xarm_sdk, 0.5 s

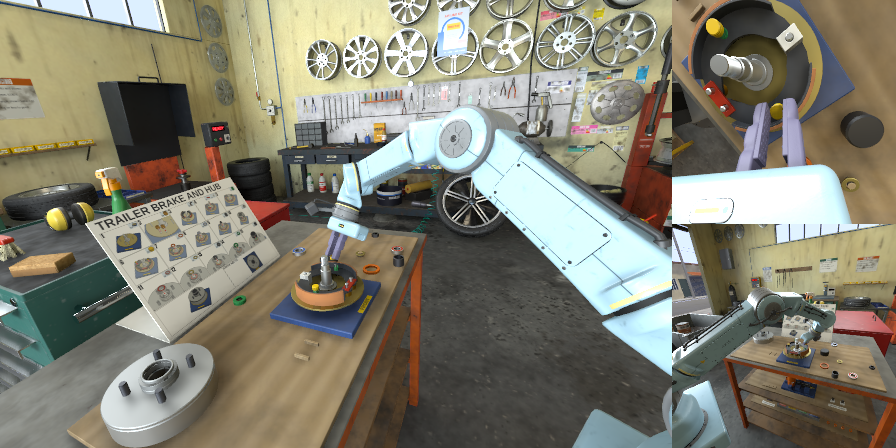R 702 -6 117, -3 53 -85, 100 4 0, 14. Base. Camera 137 382 451, 76 -55 -36, -61 -79 -8
arm.set_servo_cartesian([701.9, -5.6, 117.2, -179.7, -32.2, 92.1])
arm.set_gripper_position(167)
base.move(0.0, 0.0, 0.0)

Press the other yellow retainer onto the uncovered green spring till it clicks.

arm.set_servo_cartesian([696.9, -7.4, 109.4, -179.8, -33.1, 94.8])
arm.set_gripper_position(74)
base.move(-0.1, 0.0, 0.0)
